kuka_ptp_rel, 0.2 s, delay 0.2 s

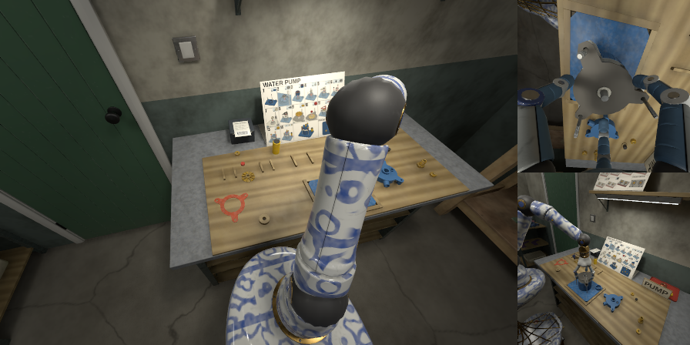R joints 18 24 -33 104 17 56 -39, 378 -313 139, 2 -1 -100, 94 -34 2, 94, tips 0 -56 147, 47 27 147, -48 27 147. Torso joints 524. Base. Camera 14 131 704, 62 -17 -77, -26 -97 0

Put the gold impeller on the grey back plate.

PTP_REL {A1 -0.22, A2 -0.67, A3 -0.25, A4 -0.59, A5 -0.53, A6 1.13, A7 0.43}
GRIP(95.1)
SET_thumb({thumb_x 0.0, thumb_y 1.0, thumb_z -0.2})
SET_middle({middle_x 1.3, middle_y -0.6, middle_z 0.2})
